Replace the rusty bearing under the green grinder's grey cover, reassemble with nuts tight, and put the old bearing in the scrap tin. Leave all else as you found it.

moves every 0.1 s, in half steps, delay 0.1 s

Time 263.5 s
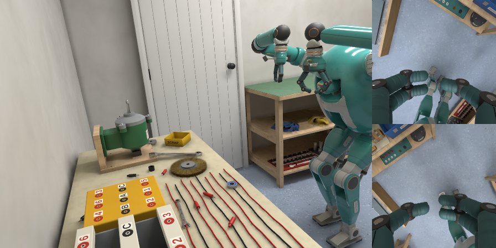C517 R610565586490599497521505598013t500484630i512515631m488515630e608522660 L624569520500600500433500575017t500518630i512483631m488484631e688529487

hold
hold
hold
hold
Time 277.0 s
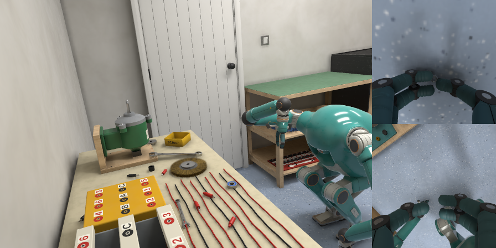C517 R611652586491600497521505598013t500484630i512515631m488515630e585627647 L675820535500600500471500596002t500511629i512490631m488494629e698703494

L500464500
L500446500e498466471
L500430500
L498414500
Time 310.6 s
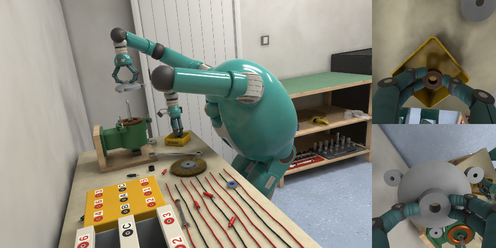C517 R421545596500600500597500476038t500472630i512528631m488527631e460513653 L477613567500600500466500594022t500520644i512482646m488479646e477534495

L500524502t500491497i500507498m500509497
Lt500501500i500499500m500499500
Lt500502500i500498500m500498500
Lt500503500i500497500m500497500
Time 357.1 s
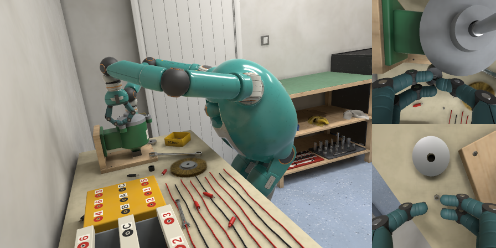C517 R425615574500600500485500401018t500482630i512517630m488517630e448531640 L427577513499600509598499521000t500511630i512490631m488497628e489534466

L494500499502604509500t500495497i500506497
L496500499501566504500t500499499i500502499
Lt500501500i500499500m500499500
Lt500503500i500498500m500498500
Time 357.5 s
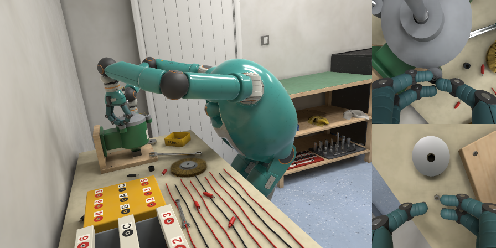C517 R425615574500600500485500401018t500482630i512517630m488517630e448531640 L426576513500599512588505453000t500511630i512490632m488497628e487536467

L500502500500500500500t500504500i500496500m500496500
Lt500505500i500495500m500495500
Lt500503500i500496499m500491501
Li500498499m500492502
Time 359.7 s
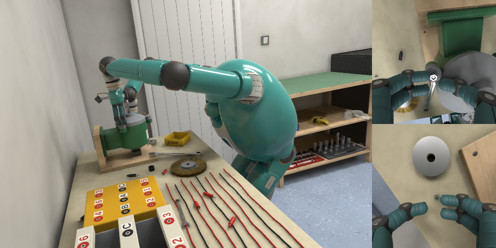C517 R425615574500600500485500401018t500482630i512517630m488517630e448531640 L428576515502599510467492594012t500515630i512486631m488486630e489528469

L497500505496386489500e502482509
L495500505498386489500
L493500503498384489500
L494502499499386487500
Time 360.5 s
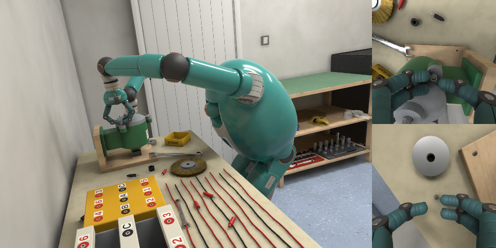C517 R425615574500600500485500401018t500482630i512517630m488517630e448531640 L426576515502600509412506454012t500515630i512486631m488486630e489521473

L495504495499386487500
L497504493497386487500
L501504496496392489500t500496500i500504500m500504500e505482507
L501502496499432494500t500495500i500505500m500505500
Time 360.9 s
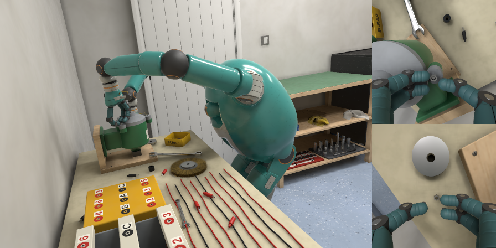C517 R425615574500600500485500401018t500482630i512517630m488517630e448531640 L425577514502600510478510403012t500515630i512486631m488486630e490519474

L500502498500476498500i500505500
Lt500496500i500505500m500505500
Lt500501500i500500499m500505500
Li500500499m500505500
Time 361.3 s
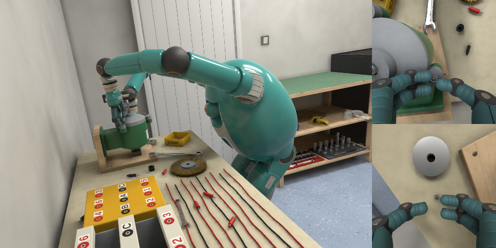C517 R425615574500600500485500401018t500482630i512517630m488517630e448531640 L425577514502599510498510401004t500511630i512489631m488491630e490518474

Lt500498498i500503498m500501499
Lt500496498i500504499m500500499
L500502500500508500500
L500502502501548504500
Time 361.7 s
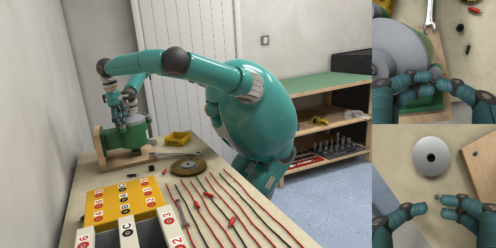C517 R425615574500600500485500401018t500482630i512517630m488517630e448531640 L425577514502599510497510401002t500510629i512489631m488494630e490518474

L501502504502590509500i500505498
L501502504501610513500m500501499
L503500505503616513500
L504500503503616513500
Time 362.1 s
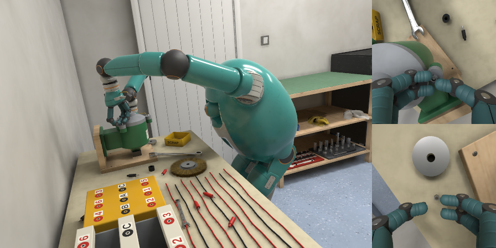C517 R425615574500600500485500401018t500482630i512517630m488517630e448531640 L425577515502599510437509423001t500510629i512489631m488494629e489522472

L504500503501614513500e499508496
L504500501501614513500t500496498i500506498m500501500
L504500501504616511500
L504502499504614511500t500495497i500507497m500502500
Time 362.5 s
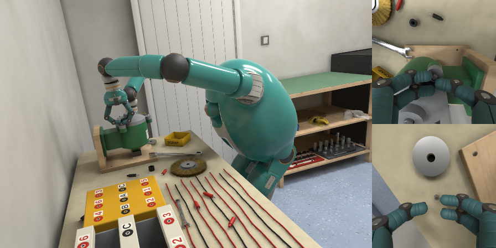C517 R425615574500600500485500401018t500482630i512517630m488517630e448531640 L426577515502599510401503488001t500510630i512489631m488495629e489524472

L505502497503614513500t500494496i500508496m500502499
L505500497504614511500
L507500497502614511500t500493496i500507497m500502499e501508494
L505500495503614513500
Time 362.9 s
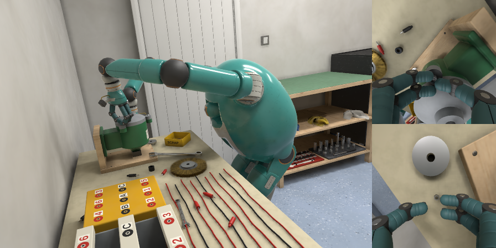C517 R425615574500600500485500401018t500482630i512517630m488517630e448531640 L427577515503599510433494574000t500510629i512491630m488497628e489528469

L503500495503614513500t500492495i500508496m500502499
L504500493504614511500
L502500492502616511500t500490494i500509496m500502499
L500500492501614513500
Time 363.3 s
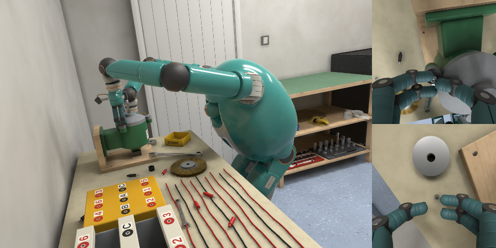C517 R425615574500600500485500401018t500482630i512517630m488517630e448531640 L428577514503599511513489599000t500510630i512491631m488498628e488531468

L500500492503614513500e501508494
L498502491504614511500t500492495i500508496m500501500e498504500
L496502491502614511500
L493502493501614513500t500494496i500507497m500500501
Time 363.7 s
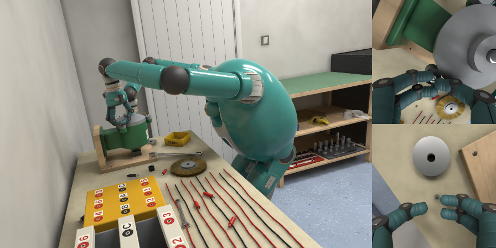C517 R425615574500600500485500401018t500482630i512517630m488517630e448531640 L427577513503599510577491563000t500509630i512491631m488499628e488532468

L493502494503614513500
L493500494504614511500
L493500496502606511500t500495497i500506497
L495500497501566506500t500498499i500502499
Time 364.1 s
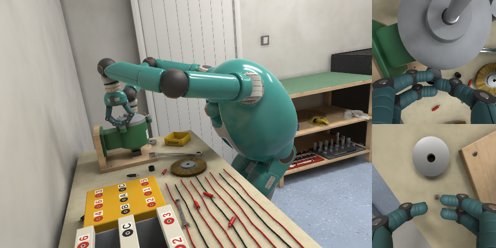C517 R425615574500600500485500401018t500482630i512517630m488517630e448531640 L426577513503599510598499482000t500509630i512491632m488498628e487535468

L498502498502524502500t500501500i500499500m500499500
Lt500503500i500498500m500498500
L498502498t500504500i500497500m500496500
Lt500505500i500496500m500495500
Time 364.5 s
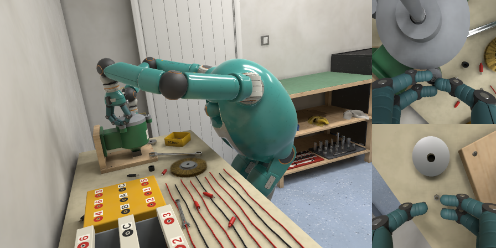C517 R425615574500600500485500401018t500482630i512517630m488517630e448531640 L426577513503599510589502454000t500511630i512489632m488497628e487536469

Lt500505500i500495499m500490501
Lt500503500i500495499m500491502
Li500499499
hold
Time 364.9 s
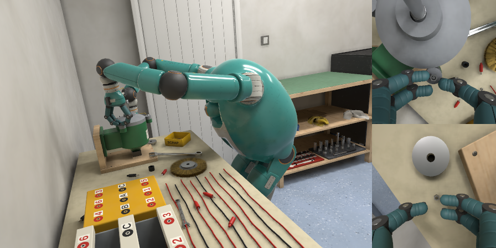C517 R425615574500600500485500401018t500482630i512517630m488517630e448531640 L426577512503599510589502454011t500515630i512485631m488489629e486536469

Li500502500m500498501
hold
hold
L502498498499456496500
L504496499498410491500
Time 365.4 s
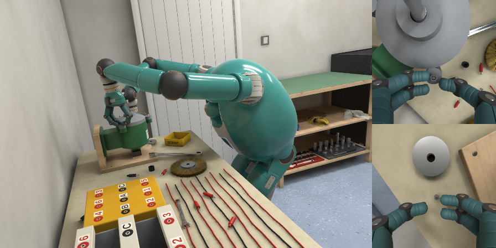C517 R425615574500600500485500401018t500482630i512517630m488517630e448531640 L426577512503599510594501466013t500516630i512485631m488486631e487536469

L506496501496392489500e505484497
L506496501497392487500
L505498503498392489500
L505502503498392489500
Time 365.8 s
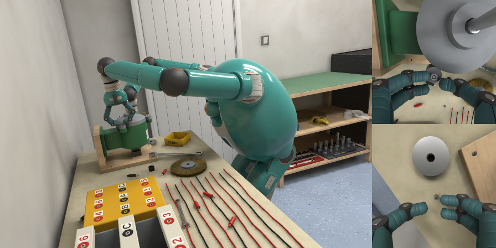C517 R425615574500600500485500401018t500482630i512517630m488517630e448531640 L427577513503599510589493544013t500516630i512486631m488486631e488533468

L503498505498390489500
L503498505499390487500e501482504
L503500507497392487500
L501500506496392489500
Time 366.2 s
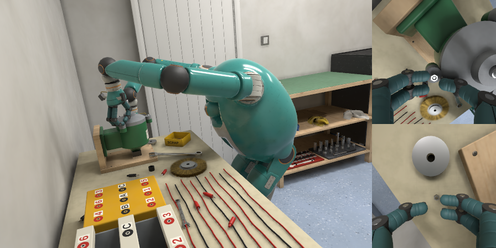C517 R425615574500600500485500401018t500482630i512517630m488517630e448531640 L428576514503599510528489595013t500516630i512486631m488486631e488530468

L499498506498392489500
L499498504498390489500
L497500504497390487500
L497500505497392487500e505482507
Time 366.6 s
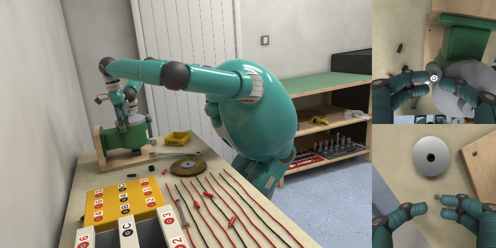C517 R425615574500600500485500401018t500482630i512517630m488517630e448531640 L428576515503599511458491590013t500516630i512486631m488486631e489529469

L495500505498392489500
L495500503496392489500
L496500501497390487500
L494500501497390487500
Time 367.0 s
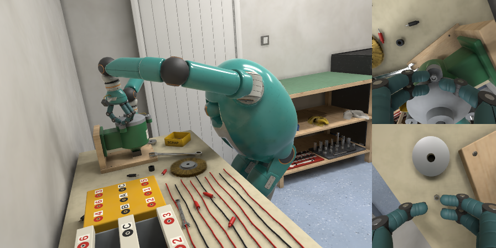C517 R425615574500600500485500401018t500482630i512517630m488517630e448531640 L427576515503599511405499531013t500516630i512486631m488486631e489526470

L494500499498392489500
L494500499496392489500e505484507
L496502497497392487500
L496502497497392487500
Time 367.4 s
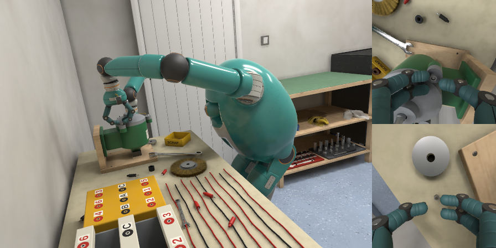C517 R425615574500600500485500401018t500482630i512517630m488517630e448531640 L425576515502599510413507452013t500516630i512486631m488486631e489523472

L497502495496392489500
L499500496496392489500
L501502496499392487500e507480506
L499504494499390487500
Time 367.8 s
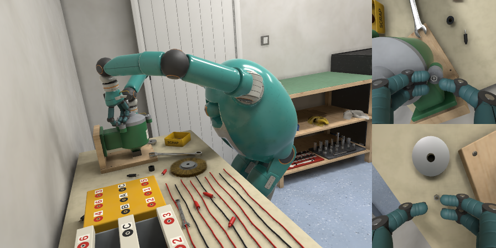C517 R425615574500600500485500401018t500482630i512517630m488517630e448531640 L425576514502599510475511404013t500516630i512486631m488486631e490520473

L501504494497390487500
L503504495496400489500t500495500i500504500m500504500
L502502498497438493500i500505500m500505500
L500502498498476498500t500495500i500505500m500505500
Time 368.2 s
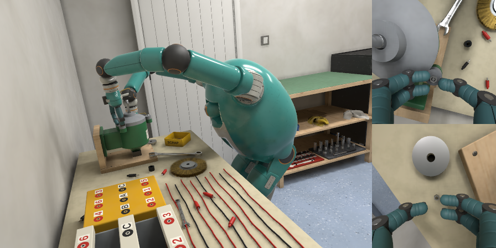C517 R425615574500600500485500401018t500482630i512517630m488517630e448531640 L425577513502599510551508414007t500512630i512488631m488488631e491516474

Lt500496500i500501500m500505500
Lt500501500m500505500
Lm500505500
Lt500497497i500505497m500502498
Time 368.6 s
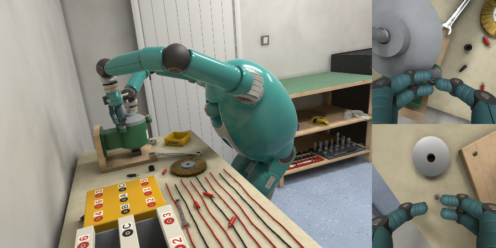C517 R425615574500600500485500401018t500482630i512517630m488517630e448531640 L425577513502599510553507415003t500511630i512488631m488494631e491516475

Lt500491494i500509495m500505495
L500500500502508500500m500504496
L498500502503546505500t500496498i500506498m500501499
L497500505502586511500t500498500i500505499m500498502
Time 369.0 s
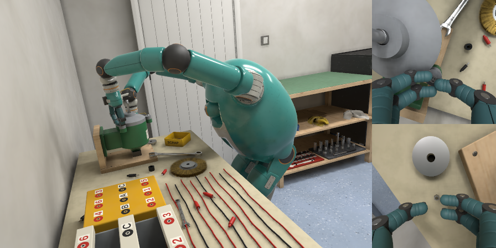C517 R425615574500600500485500401018t500482630i512517630m488517630e448531640 L425577513503599511547508412000t500509628i512489630m488497627e491516474

L497500505501604513500t500499500i500504499m500497502
L499502506502608511500
L501502506504610511500
L503502505503610513500e497510495
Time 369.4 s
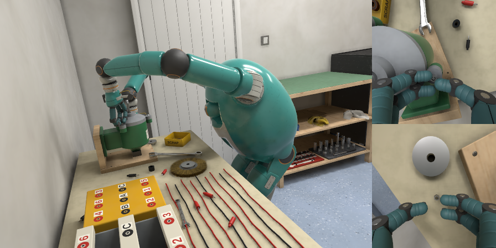C517 R425615574500600500485500401018t500482630i512517630m488517630e448531640 L425577514503599511472511405000t500510629i512489631m488495629e490520473

L504502503503608513500t500497498i500505497
L503500505501610513500i500505498
L504500503501610513500m500500501
L505500503503608513500
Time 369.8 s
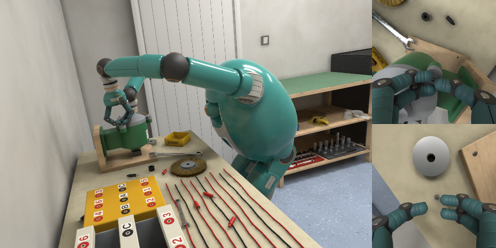C517 R425615574500600500485500401018t500482630i512517630m488517630e448531640 L426577515503599511406506465000t500509629i512490631m488495629e489523472

L506500501503608513500
L506500499503610513500
L504500499503610513500e502508492
L505500497504608511500
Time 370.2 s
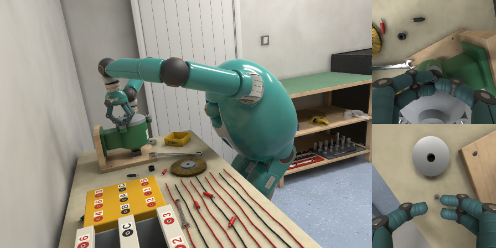C517 R425615574500600500485500401018t500482630i512517630m488517630e448531640 L427577515503599511411497545000t500510629i512491631m488495630e489526470

L505500497503608513500
L503500495503608513500
L503500495503608513500
L501500494501608513500
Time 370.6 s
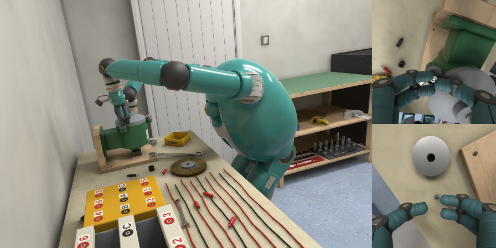C517 R425615574500600500485500401018t500482630i512517630m488517630e448531640 L428577515503599511471490595000t500510630i512491631m488495630e489530468

L499500494501610513500
L499500494504610511500i500502499e498506500
L499502494504608511500
L497500493503608513500
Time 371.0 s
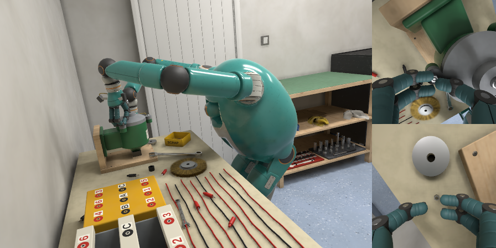C517 R425615574500600500485500401018t500482630i512517630m488517630e448531640 L428577513503599511550489586000t500510630i512491631m488495630e488532468

L497500495503608513500
L495500495501608513500
L495500495501610513500i500503499m500501500
L495500497503608513500
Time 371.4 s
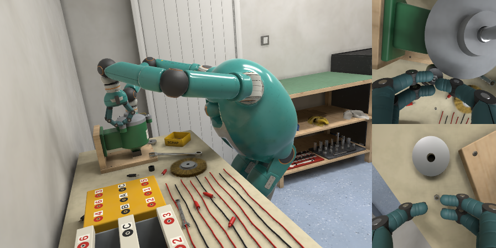C517 R425615574500600500485500401018t500482630i512517630m488517630e448531640 L427577513503599510595494532000t500510630i512491631m488495630e488534468

L495500497504608511500
L494500499504602511500t500497498i500503499
L496500499503564507500t500499500i500501500e500498502
L498500498500522502500t500501500i500499500m500499500
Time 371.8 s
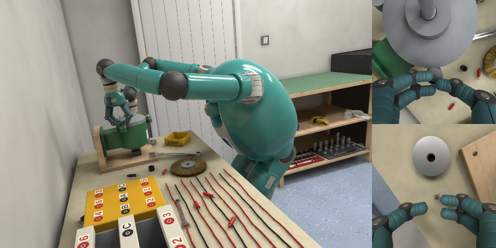C517 R425615574500600500485500401018t500482630i512517630m488517630e448531640 L426577513503599511590502456000t500510630i512490631m488496630e487536469

L500500498t500503500i500498500m500497500
L500502498500500500500t500504500i500497499m500495500
Lt500505500i500496499m500494500
L500500500i500496499m500492501
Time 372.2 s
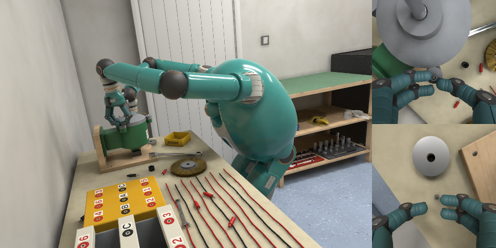C517 R425615574500600500485500401018t500482630i512517630m488517630e448531640 L426577512503599510589502455005t500513630i512487631m488493630e487536469

Lt500503500i500496500
Lt500501500i500499500
Li500501500
hold
hold
